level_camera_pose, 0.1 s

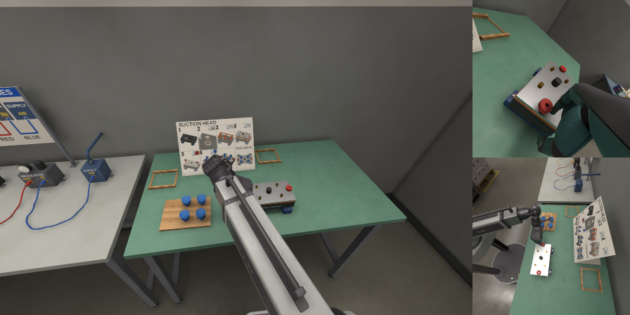R 29 659 540, 0 100 0, 99 0 14, 21, tips 15 21 122, 14 78 123, 7 37 86, -8 32 79, -18 32 70. Base. Camera 1612, 0 63 77, 100 0 0
R507665385500600500599500514021t500500500i500500500m500500500r500500500l500500500 B500500500

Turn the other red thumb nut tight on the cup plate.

R505665386500600500599500514018i501492500l500500501
